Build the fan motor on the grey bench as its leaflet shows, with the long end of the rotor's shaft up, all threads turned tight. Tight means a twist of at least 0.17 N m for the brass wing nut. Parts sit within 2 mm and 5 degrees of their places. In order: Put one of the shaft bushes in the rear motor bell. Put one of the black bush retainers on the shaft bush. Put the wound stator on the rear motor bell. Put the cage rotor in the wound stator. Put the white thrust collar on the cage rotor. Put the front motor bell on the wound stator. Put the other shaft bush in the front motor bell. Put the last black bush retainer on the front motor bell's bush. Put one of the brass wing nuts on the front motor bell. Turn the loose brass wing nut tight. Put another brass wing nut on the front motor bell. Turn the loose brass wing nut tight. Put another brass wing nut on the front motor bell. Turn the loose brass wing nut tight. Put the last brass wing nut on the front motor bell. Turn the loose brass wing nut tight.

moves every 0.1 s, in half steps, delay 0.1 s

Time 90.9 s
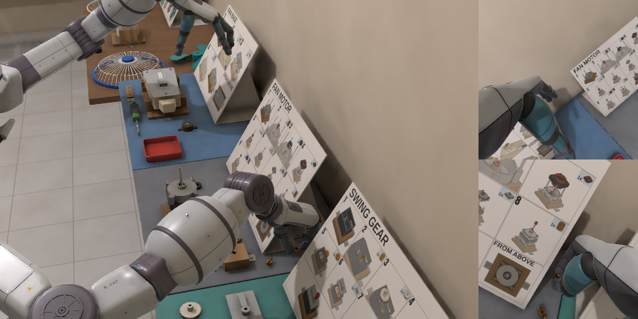C533 R525736527503599510596495526001t521543653i524575655m509555583e419701432 L469669664499600500400499495119t522514652i530370654m506370654e367679719

R394464473501490502500e442484431
R394462473501490502500e440482435
R394464473500490503500e440478438
R392462474500490503500
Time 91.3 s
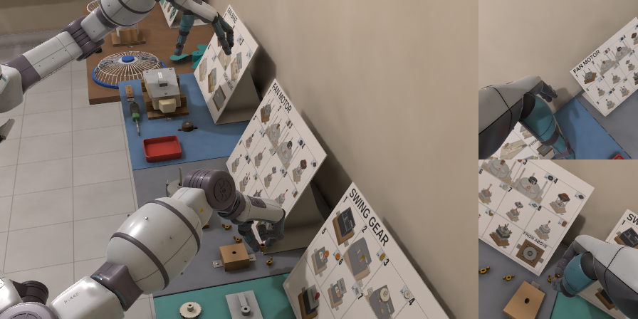C533 R505728521504599510595493532001t521543653i524575655m509555583e407698418 L469669663499600500400499495119t522514652i530370654m506370654e367679719

R392462477501490504500
R394458483501490504500
R400458504500488503500
R411452535500488503500e489476488
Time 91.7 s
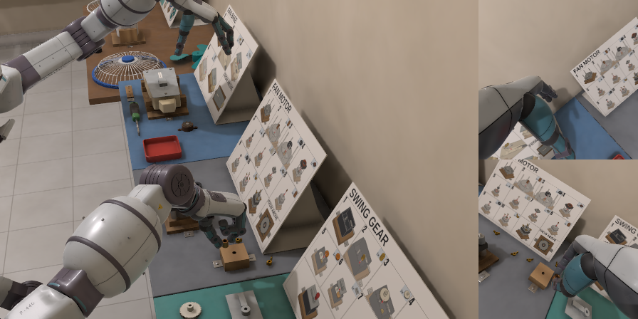C533 R480719517503599510592494539001t521543653i524575655m509555583e392693406 L469669663499600500400499495119t522514652i530370654m506370654e368680719

R430452566500488503500e525478516
R452454592500488503500e557484542
R467460605500488503500e576490560
R474458608500490503500e581486567
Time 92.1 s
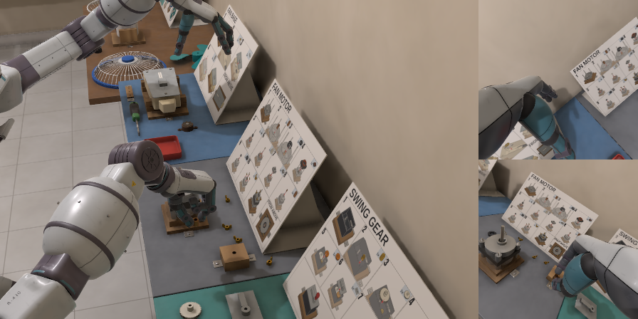C533 R468711528502599510589494545001t521543653i524575655m509555583e397690409 L469669663499600500400499495119t522514652i530370654m506370654e367679719

R473458606501490502500e580484575
R473458606501490502500e577480577
R475460602501490502500
R476462597500492500500
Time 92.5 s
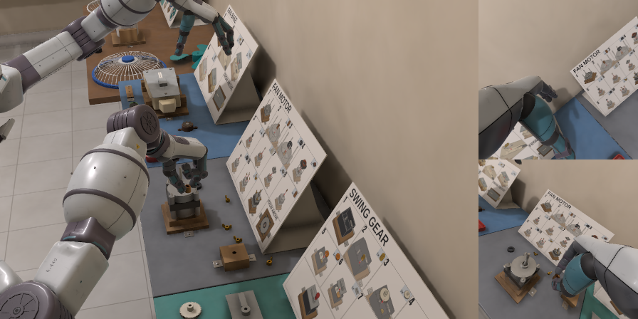C533 R462702552500599510585495552001t521543653i524575655m509555583e417685427 L469669663499600500400499495119t522514652i530370654m506370654e367679719

R481470580500494500500
R485478557502494499500
R491488532
R495494514
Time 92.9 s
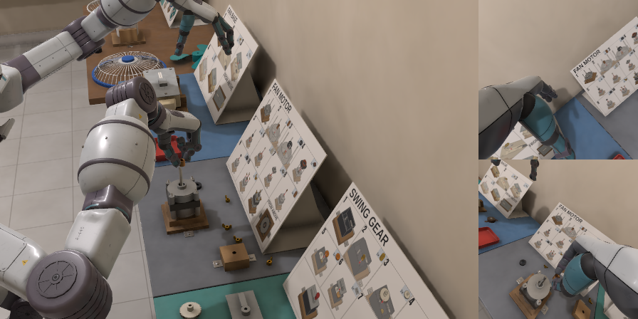C533 R458696566499599510583495556001t521543653i524575655m509555583e424683438 L469669664499600500400499495119t522514652i530370654m506370654e367679719

R499498506
hold
hold
R500500500
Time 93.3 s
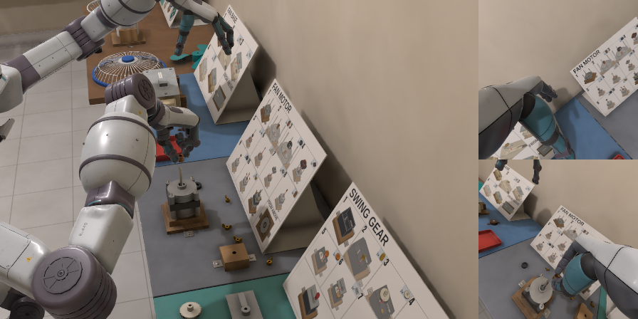C533 R458696568500599511583494556001t521543653i524575655m509555583e425683438 L469669663499600500400499495119t522514652i530370654m506370654e367679719

hold
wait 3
R493514508e501498502
R487528513
R488530511
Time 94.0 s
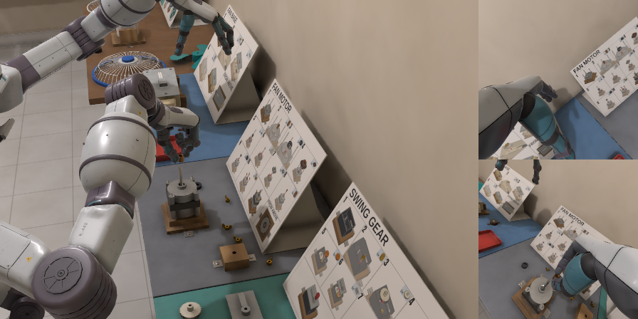C533 R457698569500599511583494556001t521543653i524575655m509555583e425683439 L469669663499600500400499495119t522514652i530370654m506370654e367679719

R495522504
R500516500
R499514498
R500508500
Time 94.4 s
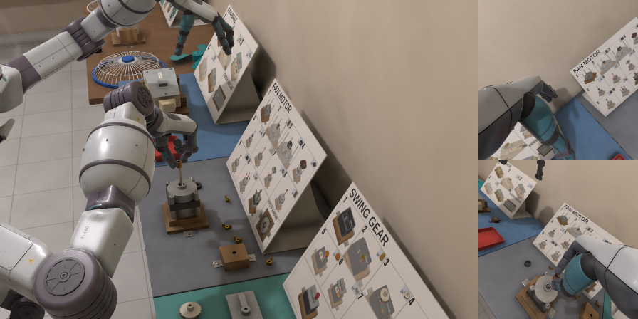C533 R456702570500599511583494556001t521543653i524575655m509555583e425685439 L469669663499600500400499495119t522514652i530370654m506370654e367679719

hold
Rt502504499i500496499
hold
hold
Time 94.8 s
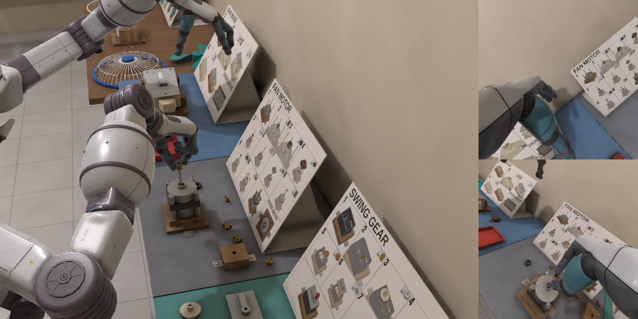C533 R456703570500599511583494556001t522543653i524575655m509555583e425686438 L469669663499600500400499495119t522514652i530370654m506370654e367679719

R500522500
R500542500
R499558498
R499556498
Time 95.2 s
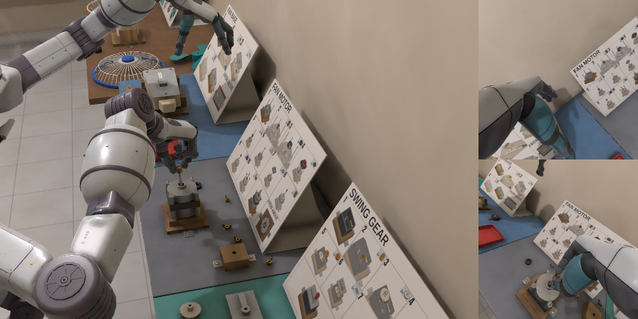C533 R456708570499599511583495556001t522543653i524575655m509555583e424690438 L469669664499600500400499495119t522514652i530370654m506370654e367679719

R500546500
R500530500t500503499i500497499e495510496
R498514501t500501500i500499500
Rt500499500i500500499
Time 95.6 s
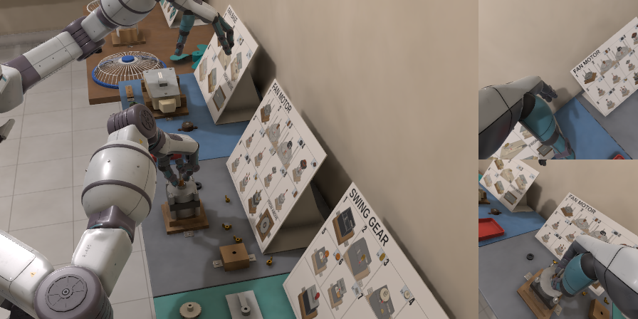C533 R456716569499599511583494556001t522544653i524575655m509555583e423693437 L469669663499600500400499495119t522514652i530370654m506370654e367679719

Ri500501500
Rt500498500
Ri500501500
Rt500496500i499503500
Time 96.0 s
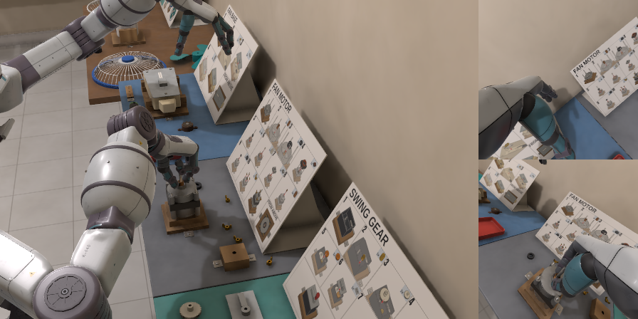C533 R456716570500599511583494556004t522542653i524577655m509555583e423693437 L469669663499600500400499495119t522514652i530370654m506370654e367679719

Rt500495500i499505500m500500503
Rt499495500i499506500m500498504
Ri500502500m500498505
Rm500499505
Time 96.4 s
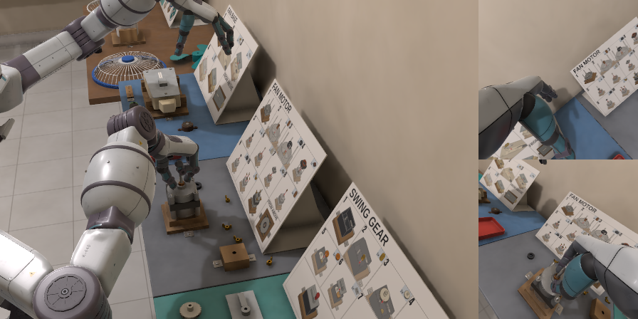C533 R456716570500599511583494556011t522537653i523582655m509554587e423693437 L469669663499600500400499495119t522514652i530370654m506370654e367679719

Rt500499500m500500503
Rm500500503
Rm500501502
Rm500501502
hold
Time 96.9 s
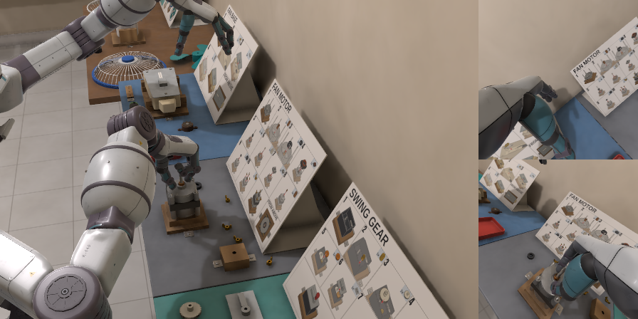C533 R456716570500599511583494556012t521536653i523581655m509554592e423693437 L469669663499600500400499495119t522514652i530370654m506370654e367679719

R500492500m500501501
R500476500
R500456500
R500442500
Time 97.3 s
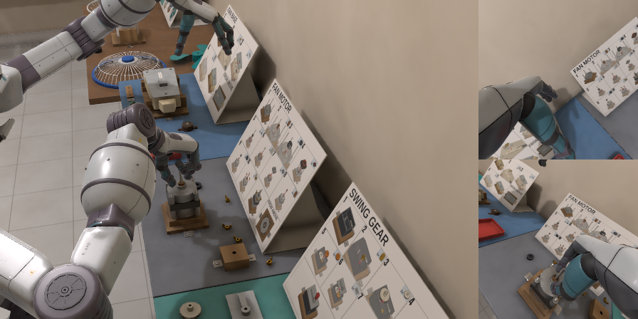C533 R456712570500599511583494556012t521536653i523581655m509554593e424691437 L469669663499600500400499495119t522514652i530370654m506370654e367679719

R500446500
R500460500
R500478500
R502488499
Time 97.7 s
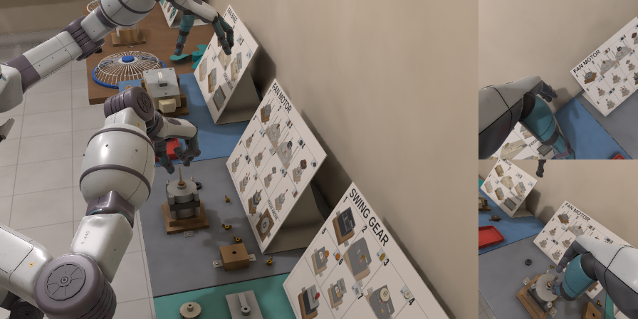C533 R456703570500599511583494556012t521536653i523581655m509554593e425687439 L469669663499600500400499495119t522514652i530370654m506370654e367679719

hold
R500498500
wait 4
Rt500498501i500502501
Rt500488502i499514502
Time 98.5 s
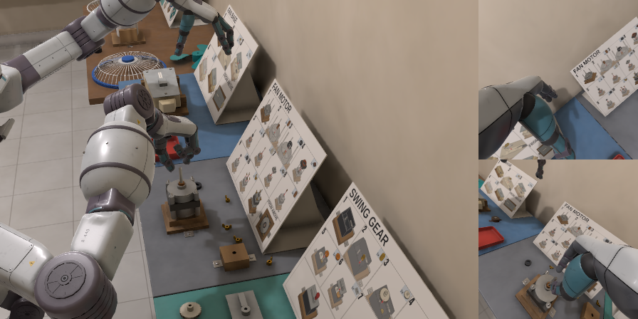C533 R456703569500599511583494556013t521535653i523582655m509554593e425687439 L469669663499600500400499495119t522514652i530370654m506370654e367679719

Rt500474503i498527502
Rt500461500i498540498
Rt500463497i499531497
Rt500475496i500521496
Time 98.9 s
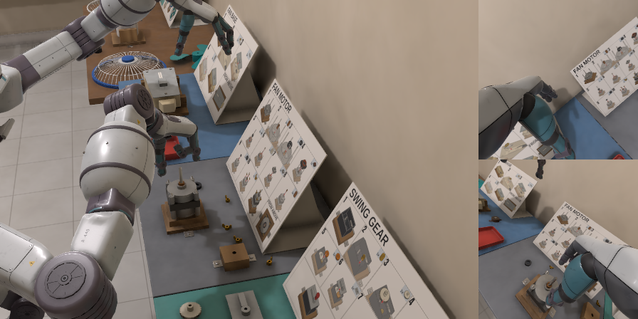C533 R456703569500599511583494556061t521504656i521616656m509554593e425687439 L469669663499600500400499495119t522514652i530370654m506370654e367679719

hold
hold
hold
hold
R506510521498500501500t500506501i500491502e513498520
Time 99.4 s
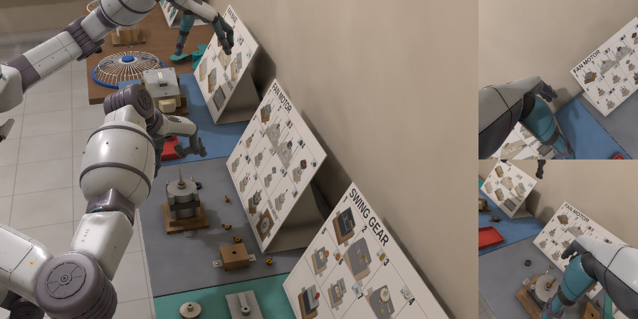C533 R456703569500599511583494556085t521486652i521629653m509554593e425687439 L469669663499600500400499495119t522514652i530370654m506370654e367679719

R511524547t500510501i500487502e525502539
R517540575t500512501i500486501
R522548591497500500500t500511500i500488500
R522556599t500511500i500490500
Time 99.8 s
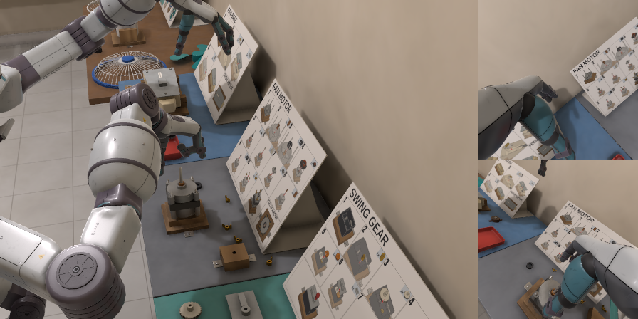C533 R459708580499600510583496556067t521498653i521615654m509554593e432689451 L469669663499600500400499495119t522514652i530370654m506370654e367679719

R522558599t500511500i500490498e536524590
R518572587499500498500t500510499i500489492e527530578
R517584572t501510494i502490487e517538562
R510594550t502512485i503491483e506552541
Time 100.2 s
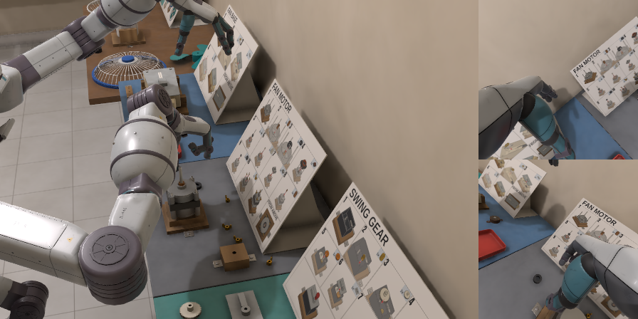C533 R463721598498600507583497556046t521511653i522600649m509554593e438695467 L469669664499600500400499495119t522514652i530370654m506370654e367679719

R506594528t503511482i503491489e496554518
R502576509i501496494
R500550500t500506493i500496499
R499526498i500497500
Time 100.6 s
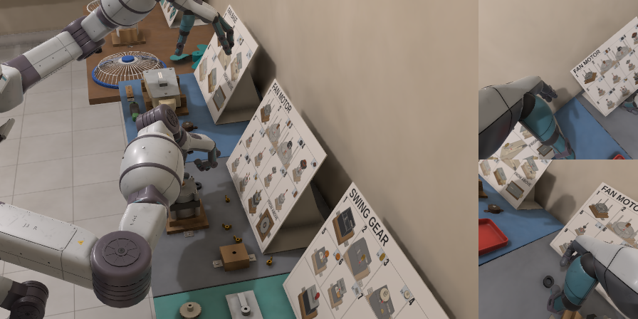C533 R464738604498600508583497556029t525524635i525590635m509554593e437704469 L469669663499600500400499495119t522514652i530370654m506370654e367679719

R500514500
Ri500499500
hold
Rt500502500i500497499m500500499
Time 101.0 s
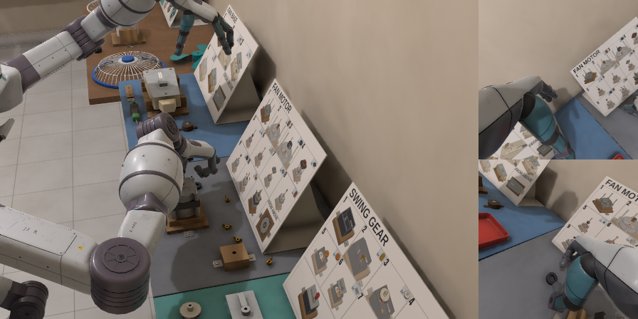C533 R464741604499600508583496556024t524527633i525588636m509554593e436705469 L469669664499600500400499495119t522514652i530370654m506370654e367679719

Ri500500499m499500500
hold
Ri500501500m500500501
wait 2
R495518506
R491534512
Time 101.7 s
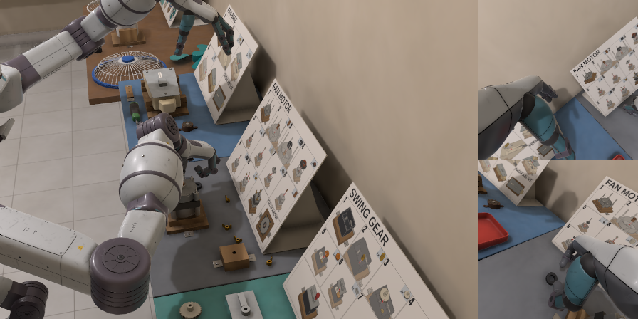C533 R464741604499600508583496556021t524529633i525587635m509554593e436705469 L469669663499600500400499495119t522514652i530370654m506370654e367679719

R491538512
R496526505e500508503
R498516501
hold
